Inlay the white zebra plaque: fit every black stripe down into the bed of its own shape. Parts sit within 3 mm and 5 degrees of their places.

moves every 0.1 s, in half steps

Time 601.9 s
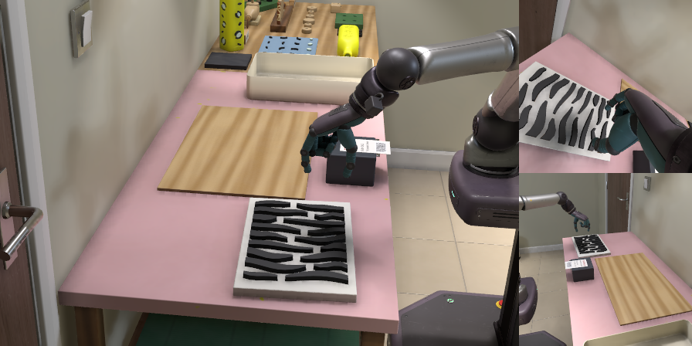C525 R533656586500600500403500526040t515509624i515584625m507543574r490540566l479540559e641602619

hold
hold
hold
hold
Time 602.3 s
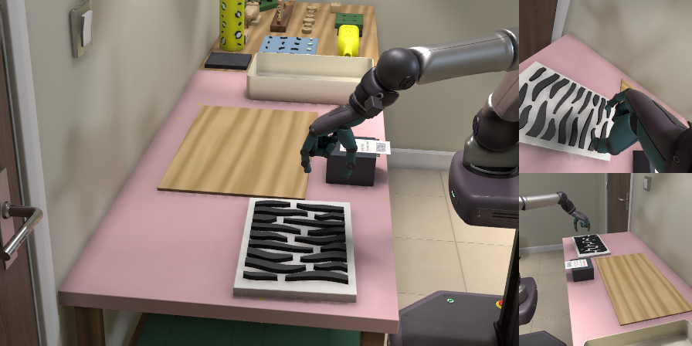C525 R533656586500600500403500526040t515509624i515584625m507543574r490540566l479540559e641602619

done
